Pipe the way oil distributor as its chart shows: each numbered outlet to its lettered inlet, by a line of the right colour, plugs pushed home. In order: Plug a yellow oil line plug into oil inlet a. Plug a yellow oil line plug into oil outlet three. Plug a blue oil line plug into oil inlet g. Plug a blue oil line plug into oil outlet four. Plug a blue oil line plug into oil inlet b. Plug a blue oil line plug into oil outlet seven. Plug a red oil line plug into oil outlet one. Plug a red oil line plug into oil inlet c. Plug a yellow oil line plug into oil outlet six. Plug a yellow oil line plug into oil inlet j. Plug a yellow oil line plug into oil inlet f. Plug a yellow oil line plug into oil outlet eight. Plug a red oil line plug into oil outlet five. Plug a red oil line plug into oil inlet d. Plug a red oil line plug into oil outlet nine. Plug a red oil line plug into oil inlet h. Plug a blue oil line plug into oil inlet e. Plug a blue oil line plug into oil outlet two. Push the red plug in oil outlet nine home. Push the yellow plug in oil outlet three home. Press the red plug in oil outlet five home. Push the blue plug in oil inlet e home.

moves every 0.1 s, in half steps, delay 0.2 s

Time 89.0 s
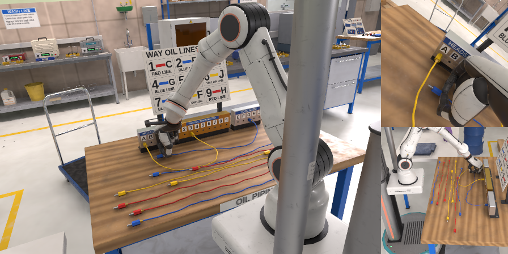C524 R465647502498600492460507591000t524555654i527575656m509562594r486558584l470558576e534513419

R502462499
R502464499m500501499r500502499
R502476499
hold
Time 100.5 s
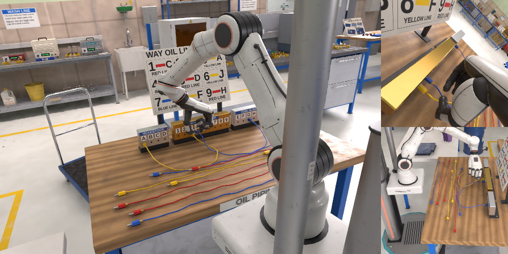C524 R501630516502600497582500558003t525549655i525585657m509561605r486557594l470555584e533515422

R462498444501464502500
R464500442502464503500
R461502442500462504500
R462502444500464504500
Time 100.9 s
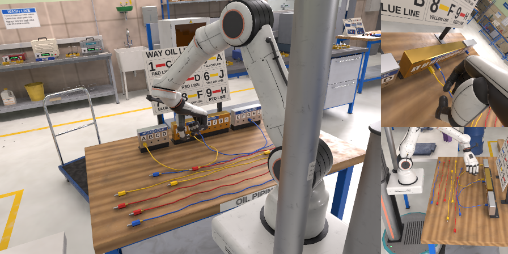C524 R492630504502600500562499579002t525549655i525585657m509561605r486557594l470555584e536509412

R463502445500464504500
R463504445500462504500
R463506445500462504500
R463508445499464506500
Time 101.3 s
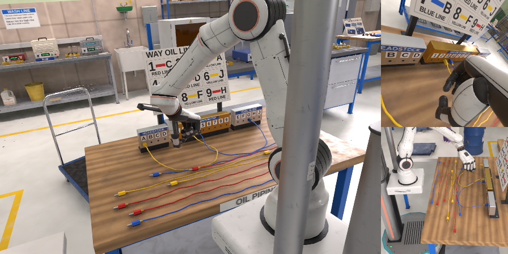C524 R483631491500600501536499593002t525549655i525585657m509561605r486557594l470555584e541506404

R463510445499462506500
R464514447499462506500
R465520449499464506500
R468524454498466504500
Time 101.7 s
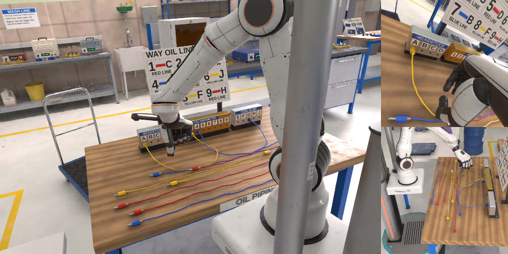C524 R474633479497600501508499600002t525549655i525585657m509561605r486557594l470555584e544504399

R475528461498470504500
R484526470498478504500
R492522479499490503500
R495514489499496503500
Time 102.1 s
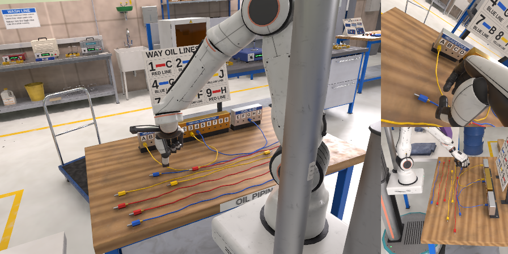C524 R467639470496600500483499599002t525549655i525585657m509561605r486557594l470555584e544504398

hold
hold
hold
hold
